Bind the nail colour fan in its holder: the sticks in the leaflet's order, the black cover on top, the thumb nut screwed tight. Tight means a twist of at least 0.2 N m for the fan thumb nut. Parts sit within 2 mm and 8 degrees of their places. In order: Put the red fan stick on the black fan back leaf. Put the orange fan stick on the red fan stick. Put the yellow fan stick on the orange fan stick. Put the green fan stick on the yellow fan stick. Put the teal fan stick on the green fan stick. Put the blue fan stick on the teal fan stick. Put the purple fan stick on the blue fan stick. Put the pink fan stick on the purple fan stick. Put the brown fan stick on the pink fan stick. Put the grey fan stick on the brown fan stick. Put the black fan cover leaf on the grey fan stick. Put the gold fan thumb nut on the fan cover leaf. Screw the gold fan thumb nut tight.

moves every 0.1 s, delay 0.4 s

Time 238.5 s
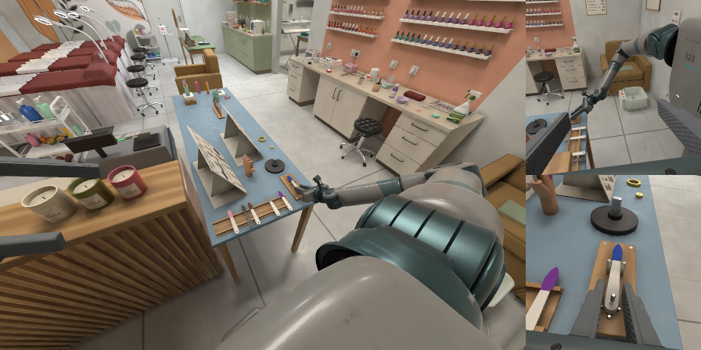C547 R548686405465560572590500544025e628589327 L435553288589535529534490407128e355598223

R477486455499501500500
R474495447
R472501443499501500500
R473504445
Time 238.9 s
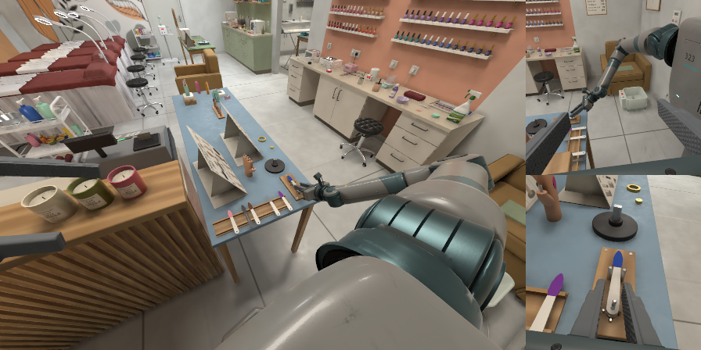C547 R546679401465560572590500544025e629582329 L435553288589535529534490407128e355598223

R478509456
R485514471
R492513484
R496507492500500500500
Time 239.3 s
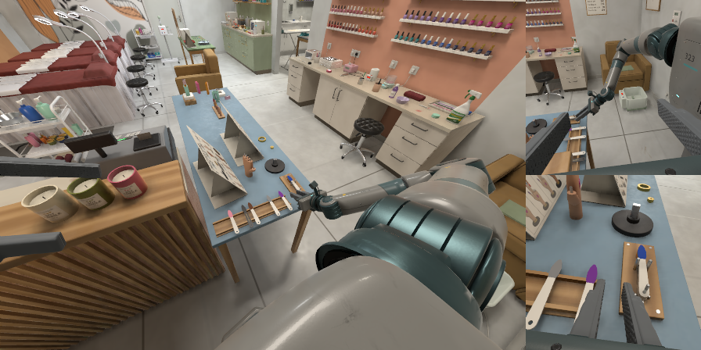C547 R537679384466561571590500543025e629588326 L435553288589535529534490407128e355598223

R499502497
hold
hold
hold
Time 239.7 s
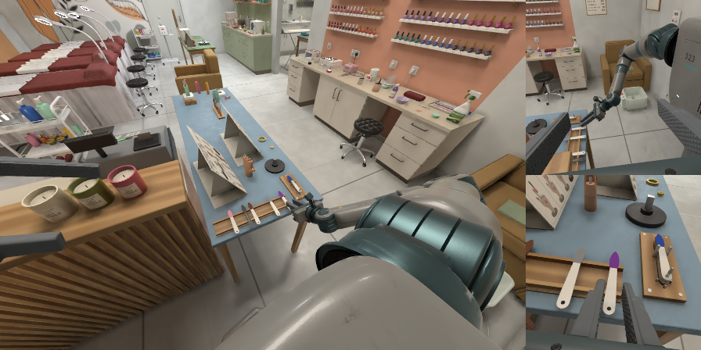C547 R533683377466561571590500543025e628596322 L435553288589535529534490407128e355598223

hold
R499506501
R498513503
R498518503
R499517502
R500511500
